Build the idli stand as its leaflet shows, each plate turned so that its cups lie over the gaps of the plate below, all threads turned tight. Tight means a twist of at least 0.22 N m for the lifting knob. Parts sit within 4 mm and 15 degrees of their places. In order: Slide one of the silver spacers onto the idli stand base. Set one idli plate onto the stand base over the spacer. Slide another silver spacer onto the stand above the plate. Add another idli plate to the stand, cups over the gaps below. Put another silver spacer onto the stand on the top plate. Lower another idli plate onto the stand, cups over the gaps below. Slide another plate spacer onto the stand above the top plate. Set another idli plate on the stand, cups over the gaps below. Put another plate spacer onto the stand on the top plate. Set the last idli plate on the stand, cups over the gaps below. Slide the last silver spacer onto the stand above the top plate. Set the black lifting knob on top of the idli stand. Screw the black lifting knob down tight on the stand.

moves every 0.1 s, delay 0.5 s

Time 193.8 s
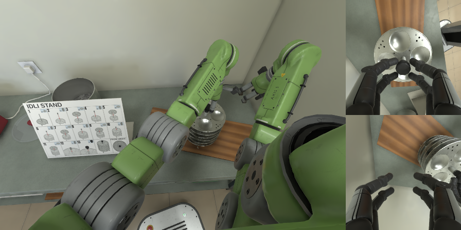C556 R583631362491595528405500469044t518470647i518530646m482530646r482470646e559611285 L539640354500600500470500405020t518519646i518483645m482482645r482518645e497588290

Lt500495500
Lt500495500i500504500m500504500r500496500
Lt500495500i500504500m500504500r500496500
Lt500495500i500504500m500504500r500496500
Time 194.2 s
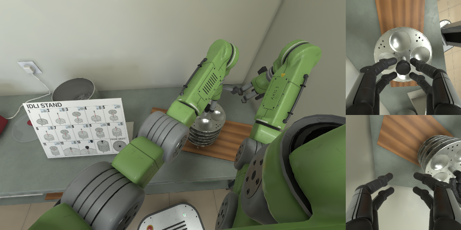C556 R583631362491595528405500469044t518470647i518530646m482530646r482470646e559611285 L539640355500600500470500405027t518521647i518478646m482478646r482522646e496588290

Lt500501500i500504500m500504500r500496500
Li500499500m500499500r500496500
Lt500496499i500503499m500503499r500498499
Lt500491497i500508497m500508497r500493497
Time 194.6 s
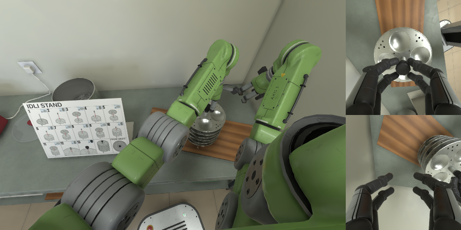C556 R583631362491595528405500469044t518470647i518530646m482530646r482470646e559611285 L539640354500600500470500405013t518514647i518484646m482484646r482516646e497588290

Lt500490496i500512495m500512495r500490495
Lm500511496
L498499498500513500500t500492497i500511496
L498500498500536500500r500492497
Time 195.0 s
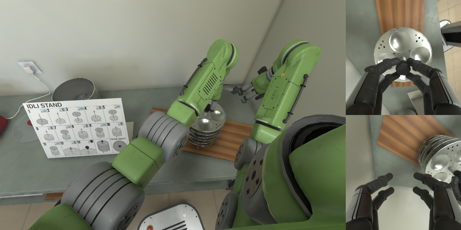C556 R583632362491595528405500469044t518470647i518530646m482530646r482470646e559611285 L539640354500600500470500405012t518514647i518485646m482485646r482513646e496588290

L498500498500554500500
L499501498500561500500i500511496m500509496r500491497
L499501498500562500500t499492496i500513495m500511495r500490496
R499499499 L499501497500561500500t499490496i500514494m500512495r500488495
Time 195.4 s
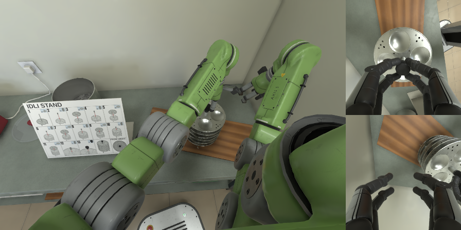C556 R583632362491595528405500469044t518470647i518530646m482530646r482470646e559611285 L539640354500600500464500407007t519510646i518487646m482489645r482511645e496588290

L499501497500561500500i500515494m500513495
L499501497500562500500r500488495
L499501497500562500500
L498501497500561500500i500515494
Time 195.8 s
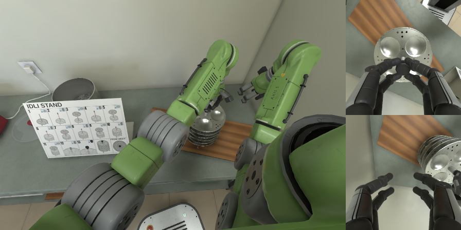C556 R583631363491595528405500469044t518470647i518530646m482530646r482470646e559611285 L539640355500600500408500462005t520509646i518487646m482489645r482510645e497587291

L498501497500561500500
L498501497500562500500
L498501497500562500500
L498501497500561500500
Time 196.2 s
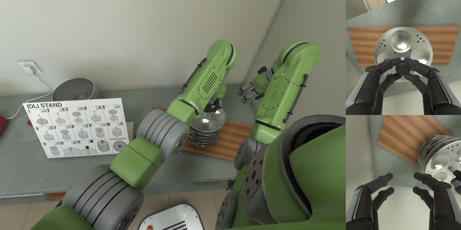C556 R583632363491595528405500469044t518470647i518530646m482530646r482470646e559611285 L539640355500600500411500546004t520509646i518488645m482490645r482510645e496585290

L498501497500561500500
L498501497500562500500e500499499
Re501496501 L498501497501562500500
L498502497500561500500e500503499
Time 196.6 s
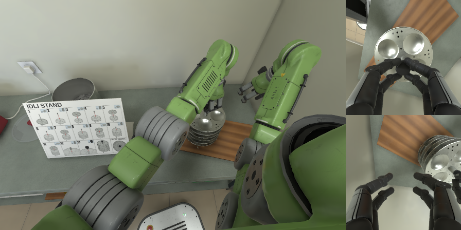C556 R583631363491595528405500469044t518470647i518530646m482530646r482470646e559611285 L539640355500600500468500595004t520509646i518488645m482490645r482510645e496583290

L498501497500561500500e501502500
L498501498500562500500e501501500
L498502498500562500500e501500500
L498501498500561500500e501499500
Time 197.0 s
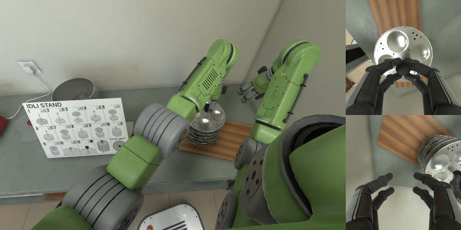C556 R583631363491595528405500469044t518470647i518530646m482530646r482470646e559610285 L539640355500600500552500585004t520509646i518488645m482490645r482510645e496579290

L498501498500561500500e501500500
L498502498500562500500e501499500
L498502498500562500500
L498501498500561500500
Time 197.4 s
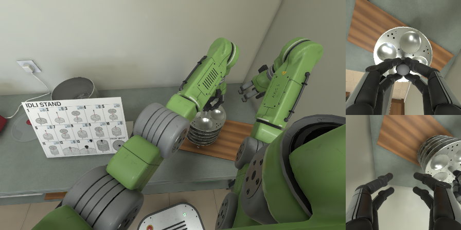C556 R583630363491595528405500469044t518470647i518530646m482530646r482470646e559609285 L539639355500600500600500504004t520509646i518488645m482490645r482510645e496579290

L498501498500548500500
L498501498500525500500
hold
L498501498500501500500
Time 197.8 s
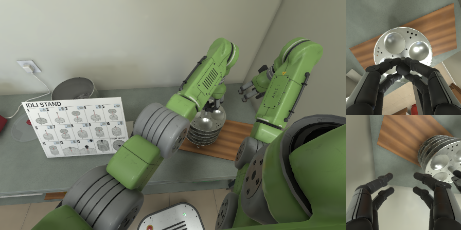C556 R583630363491595528405500469044t518470647i518530646m482530646r482470646e559610285 L539639355500600500567500426004t520509646i518488646m482490645r482510645e496578290

hold
hold
Lt499491496i500513495m500511495r500489496
Lt499499499i500505498m500503499r500497499
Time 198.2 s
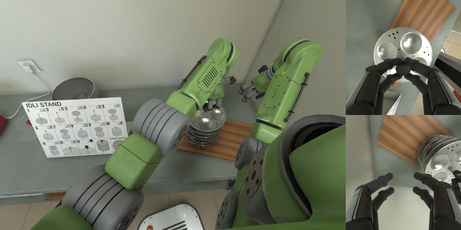C556 R583630363491595528405500469044t518470647i518530646m482530646r482470646e559610285 L539639355500600500530500405004t520509646i518488646m482490645r482510645e496576290

Lt499508500i500495500m500493501r500507501
Lt499511501i500492501m500490502r500510502
Lt499511501i500491501m500489501r500510502
L499501497i500492501m500492501r500508501
Lt500501500i500497500m500497500r500502500
Li500500501
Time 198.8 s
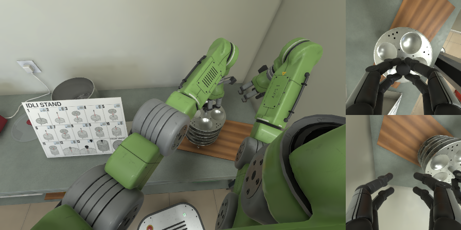C556 R583630363491595528405500469044t518470647i518530646m482530646r482470646e559610285 L539639355501600500529500404006t520510646i518488646m482490645r482511645e496576290

L499498498500487500500i500501500m500501500
L499497498500464500500i500501500
L498496498500446500500
L498497498500439500500
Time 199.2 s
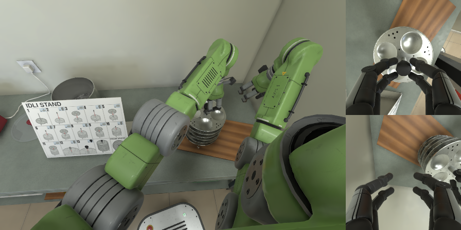C556 R583630363491595528405500469044t518470647i518530646m482530646r482470646e559610285 L539640354500600500529500404025t519521647i518480646m482480647r482520647e496576290

L498499498500438500500
L499499498500439500500
L499499498500439501500
L499499498500439501500
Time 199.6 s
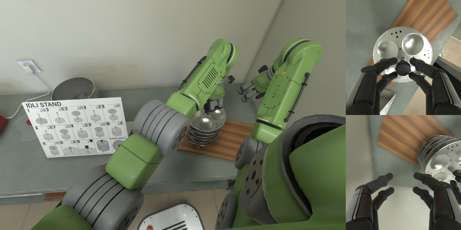C556 R583630363491595528405500469044t518470647i518530646m482530646r482470646e559610285 L539640354500600500550500413025t519520647i518479647m482479647r482521647e496577290

L499499498500439500500
L499499497500438500500
L499499498500438500500
L499499498500439500500
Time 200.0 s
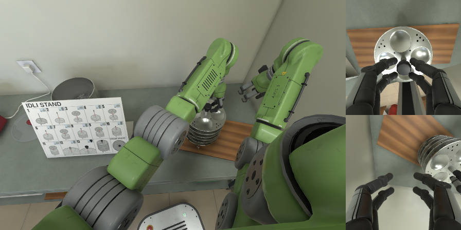C556 R583630363491595528405500469044t518470647i518530646m482530646r482470646e559610285 L539639354500600500600500493025t519520647i518479647m482480647r482521647e496583290

L498499498500439500500
L499499497500439500500
L499499498500439500500
L499499498500439500500
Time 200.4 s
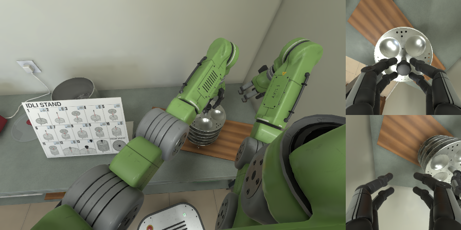C556 R583630363491595528405500469044t518470647i518530646m482530646r482470646e559610285 L539639354500600500577500564025t519520647i518479647m482480647r482521647e496585290

L498499498500438500500
L499499497500438500500
L499499497500439500500
L499499498500439500500
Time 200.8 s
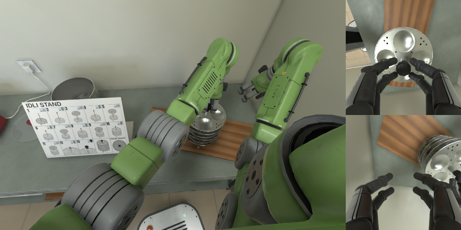C556 R583630363491595528405500469044t518470647i518530646m482530646r482470646e559610285 L539639354500600500501500600025t519520647i518479647m482480647r482521647e496587290

L498499498500439500500
L499498498500439500500
L499499498500439500500
L499499498500438500500
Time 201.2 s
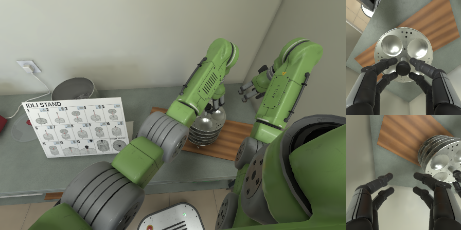C556 R583630363491595528405500469044t518470647i518530646m482530646r482470646e559610285 L539639354500600500424500565025t519520647i518479647m482480647r482520647e496588290

L498499498500438500500
L499499498500439500500
L499500497500452500500
L499499497501475499500
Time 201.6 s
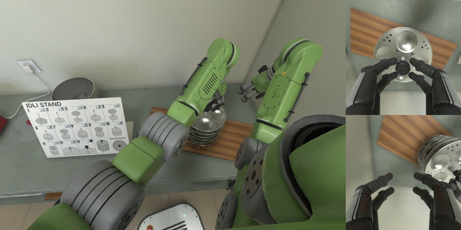C556 R583630363491595528405500469044t518470647i518530646m482530646r482470646e559610285 L539639354500600500404500473025t519520647i518479647m482480647r482520647e497588291

hold
L498499498500499500500
hold
hold
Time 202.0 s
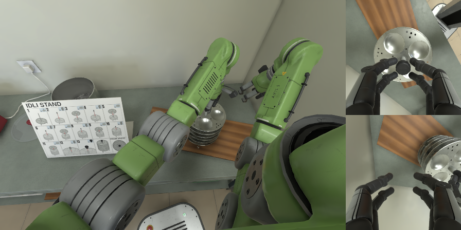C556 R583630363491595528405500469044t518470647i518530646m482530646r482470646e559610285 L539639355500600500449500414025t519520647i518479647m482480647r482520647e497588291

hold
Lt500495500i500505500m500505500r500495500
hold
Lt500495500i500505500m500505500r500495500
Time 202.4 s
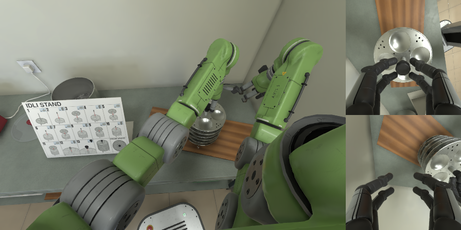C556 R583630363491595528405500469044t518470647i518530646m482530646r482470646e559610285 L539639354500600500470500405025t519520647i518479647m482480647r482520647e497589291

Lt500495500i500505500m500505500r500495500
Lt500495500i500506500m500505500r500495500
Lt500499500i500502500m500502500r500498500
Lt500496498i500506497m500505498r500495498
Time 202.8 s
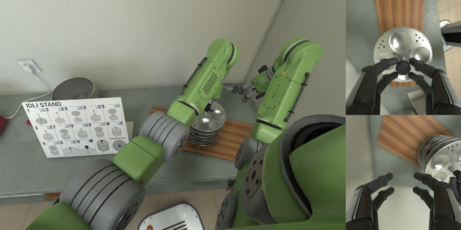C556 R583630363491595528405500469044t518470647i518530646m482530646r482470646e559610285 L539639354500600500470500405018t519517647i518483647m482483647r482517647e497589291

Lt500493496i500511494m500510495r500491495
L499500497500513500500t500491496i500513494m500511495r500490495
L499500497500536500500i500513495r500492497
L499500497500554500500m500508497
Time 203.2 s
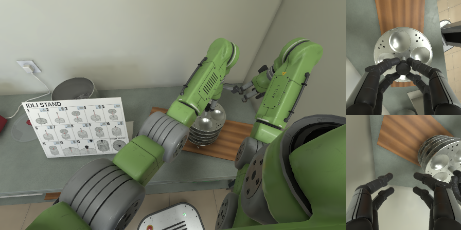C556 R583630363491595528405500469044t518470647i518530646m482530646r482470646e559610285 L539639355500600500470500405012t519514647i518485647m482487647r482513647e497589291

L499500497500561500500t499492497i500513495m500508497r500492497
L499501497500562500500t499491496i500515494m500510496r500490496
L499501497500562500500t499490496i500516494m500512495r500489496
L498501497500561500500i500517493m500513495r500488495
L498501497500561500500m500512495
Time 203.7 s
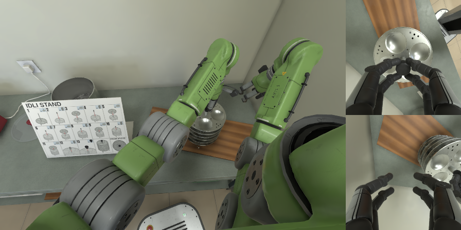C556 R583630362491595528405500469044t518470647i518530646m482530646r482470646e559610285 L539639354500600500441500419009t519512646i518487646m482490645r482510645e497589290

L498501497500561500500i500516493m500513494r500487494
L498501497500562500500
L498501497500562500500
L498501497500562500500
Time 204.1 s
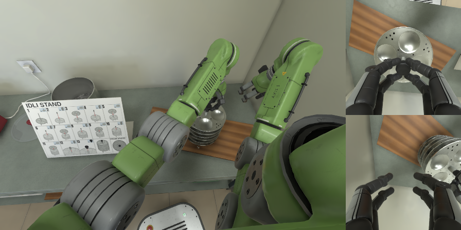C556 R583630362491595528405500469044t518470647i518530646m482530646r482470646e559610285 L539639355500600500400500494007t519511646i518488646m482490645r482510645e497588290

L498501497500561500500
L498501497500561500500
L497501497501561500500
L497501497501562500500
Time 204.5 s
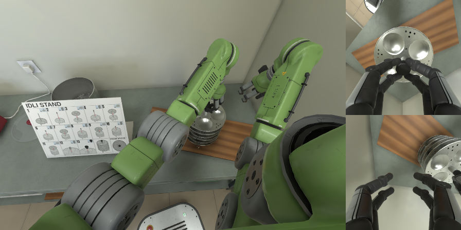C556 R583630362491595528405500469044t518470647i518530646m482530646r482470646e559610285 L539639355500600500439500579007t519511646i518488646m482491645r482509645e496587290

L498501498500562500500
L498501498500561501500
L498501498500561500500
L498501498500561500500
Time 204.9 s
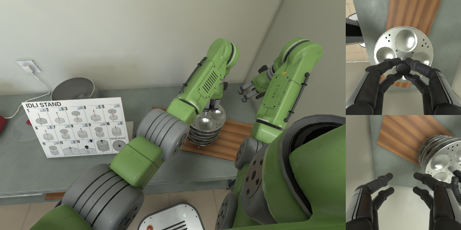C556 R583630362491595528405500469044t518470647i518530646m482530646r482470646e559610285 L539640354500600500521500598007t519511646i518488646m482491645r482510645e496585290

L498501498500562500500
L498501498500562500500
L498501498500562500500
L498501498500561500500
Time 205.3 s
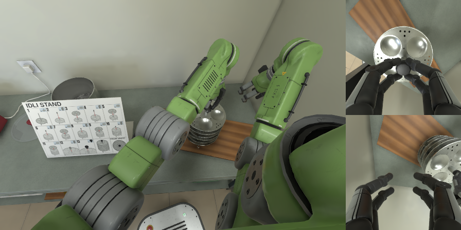C556 R583630363491595528405500469044t518470647i518530646m482530646r482470646e559610285 L539640355500600500583500556007t519511646i518488646m482491645r482510645e496583290

L498501498500561500500
L498501498500561500500
L498501498500549500500
L498501498500526500500
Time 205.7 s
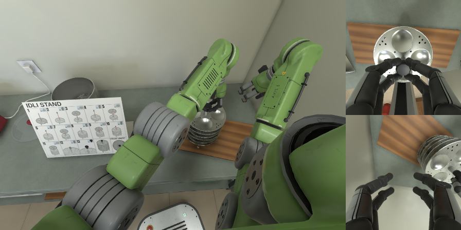C556 R583630363491595528405500469044t518470647i518530646m482530646r482470646e559610285 L539640355500600500596500472007t519511646i518488646m482491645r482509645e496579290

hold
hold
hold
Lt499492496i500513494m500511495r500489495
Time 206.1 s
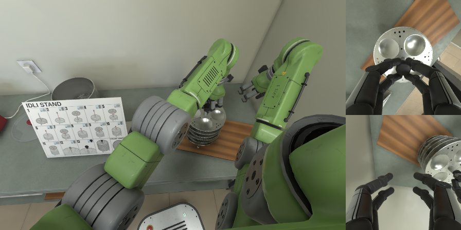C556 R583630363491595528405500469044t518470647i518530646m482530646r482470646e559610285 L539640355500600500542500409007t519511646i518488646m482491645r482509645e496574290

Lt499498499i500505498m500502499r500498499
Lt499506500i500496500m500493501r500507501
Lt499508501i500492501m500490502r500510502
Lt499508501i500492501m500489502r500511502
L499500498i500493501m500490501
Lt500502500i500497500m500497500r500503500
Li500499500r500499500
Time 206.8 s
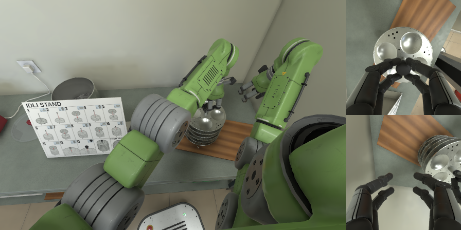C556 R583630363491595528405500469044t518470647i518530646m482530646r482470646e559610285 L539640355500600500529500404008t519512646i518488646m482490645r482510645e496572290

Re501499501 L499498498500487500500t500499500i500501500m500502500r500499500e500512500
L499497498500464500500
L498497497500446500500
L498497498500439500500
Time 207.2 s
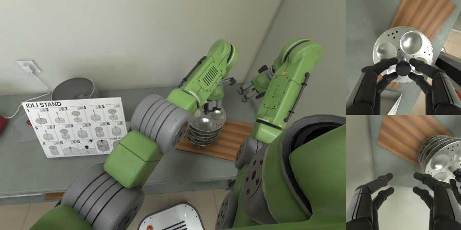C556 R583630363491595528405500469044t518470647i518530646m482530646r482470646e559610285 L539640354500600500529500404025t518521647i518479647m482478647r482521647e496572290

L498499498500438500500
L499499498500439500500
L499499497500439500500
L499499498500439500500
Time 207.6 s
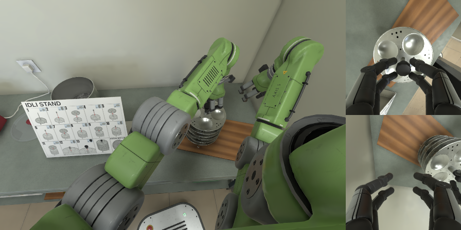C556 R583629363491595528405500469044t518470647i518530646m482530646r482470646e559608285 L539639355500600500550500413025t518520647i518479647m482480647r482520647e496575290

L499500498500439500500
L499499498500439500500
L498499497500439501500
L499499497500438500500
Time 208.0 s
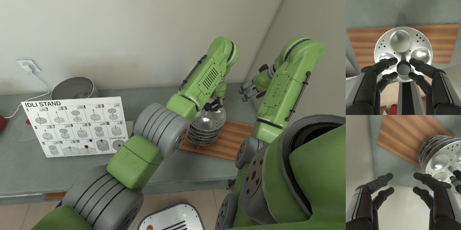C556 R583629363491595528405500469044t518470647i518530646m482530646r482470646e559608285 L539638354500600500598500482024t518520647i518480647m482480647r482520647e496580290

L499499498500438500500
L499499498500439500500
L498499498500439500500
L499500498500439500500
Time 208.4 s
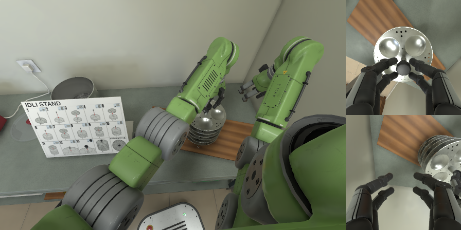C556 R583629363491595528405500469044t518470647i518530646m482530646r482470646e559608285 L539638355500600500577500563024t518520647i518480647m482480647r482520647e496584290

L499499498500439500500
L499498498500439500500
L498499497500438500500
L498499498500438500500
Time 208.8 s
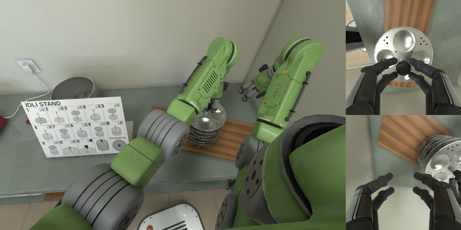C556 R583629363491595528405500469044t518470647i518530646m482530646r482470646e559608285 L539638354500600500501500600024t518520647i518480647m482480647r482520647e496586290

L499499498500439500500
L499499498500439500500
L499499497500439500500
L499499498500439500500
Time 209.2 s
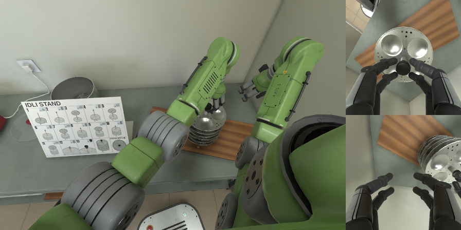C556 R583629363491595528405500469044t518470647i518530646m482530646r482470646e559608285 L539638354500600500424500565024t518520647i518480647m482480647r482520647e497588290

L499499498500439500500
L498499498500438499500
L498499497501451499500
L498499497500475500500
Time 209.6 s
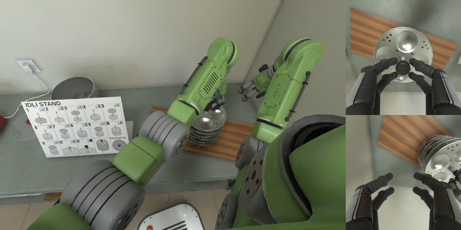C556 R583629363491595528405500469044t518470647i518530646m482530646r482470646e559608285 L539638354500600500401500484024t518520647i518480647m482480647r482520647e497588291

L499499498500493500500
hold
hold
hold
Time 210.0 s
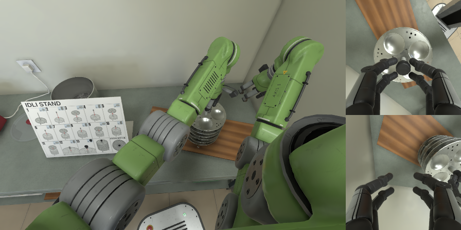C556 R583629363491595528405500469044t518470647i518530646m482530646r482470646e559608285 L539638355500600500449500414024t518520647i518480647m482480647r482520647e497588291

Lt500495500i500505500m500505500r500495500
hold
Lt500495500i500505500m500505500r500495500
Lt500495500i500505500m500505500r500495500
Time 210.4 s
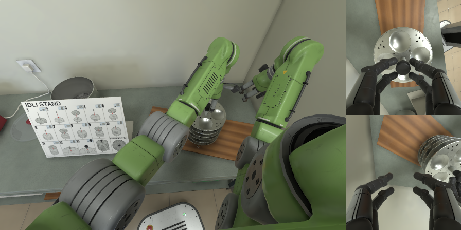C556 R583629363491595528405500469044t518470647i518530646m482530646r482470646e559608285 L539638354500600500470500405024t518520647i518480647m482480647r482520647e497588291

Lt500497500i500505500m500505500r500495500
Lt500498499i500503499m500503499r500497499
Lt500495497i500508497m500507497r500494497
Lt500491496i500512495m500511495r500490495
L499499498500513500500
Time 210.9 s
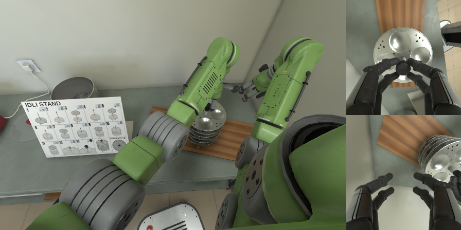C556 R583629363491595528405500469044t518470647i518530646m482530646r482470646e559608285 L539638354500600500470500405015t518515647i518484647m482485647r482515647e497589291

L499499498500536500500t500491497r500492497
L499500497501554500500t500492497m500509496r500491496
L499501497501561500500i500512495m500509496r500490496
L499501497500562500500t500491496i500514494m500511495r500489495
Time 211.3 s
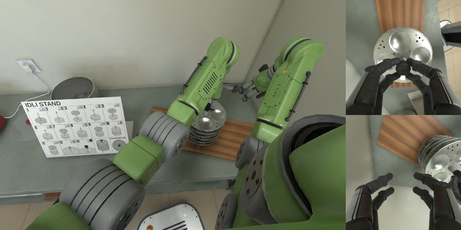C556 R583629363491595528405500469044t518470647i518530646m482530646r482470646e559608285 L539639354500600500470500405011t518513646i518486646m482488646r482511646e497589291

L499501497500561500500t499490496i500515493m500513494r500488495
L499501497500561500500i500516493r500487495
L498500497500562501500
L498500497500562501500
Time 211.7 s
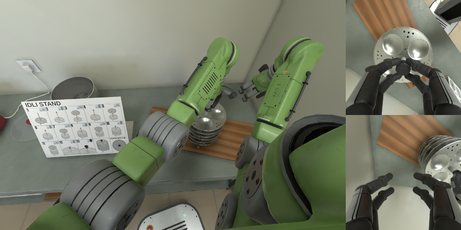C556 R583629363491595528405500469044t518470647i518530646m482530646r482470646e559608285 L539639355500600501418501443009t519512646i518487646m482489645r482510645e497589290

L498501497500561500500
L498501497500561500500
L498501497500562500500
L498501497500562500500
